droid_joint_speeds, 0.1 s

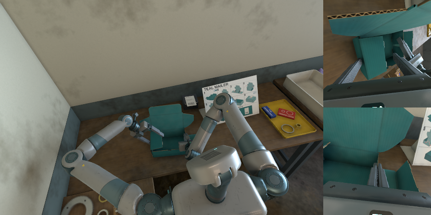R joints 99 3 -128 131 -149 105 -37, 569 -28 61, 87 -7 -48, -9 -100 -1, 2. L joints 96 55 -100 107 121 -61 35, 560 182 112, -8 -58 -81, -11 -80 59, 111. Torso joints 596. Base. Camera -151 153 1101, 71 -5 -71, -17 -98 -11

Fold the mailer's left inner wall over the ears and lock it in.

[0.00, 0.00, 0.00, 0.00, 0.00, 0.00, 0.00, 1.00, -0.06, 0.06, 0.00, -0.06, 0.01, -0.03, -0.13, 0.14, 0.000, 0.000, 0.000, 0.00]
